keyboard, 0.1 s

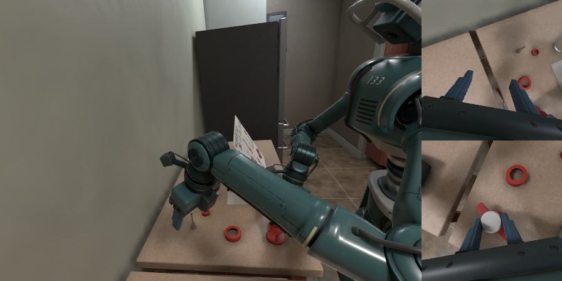R 158 467 503, -43 87 -22, -46 -1 89, 37. L -86 340 397, -32 91 28, 66 0 75, 70. Base. Camera 555, -4 36 93, 100 10 0

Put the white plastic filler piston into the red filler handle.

R> f1 z21
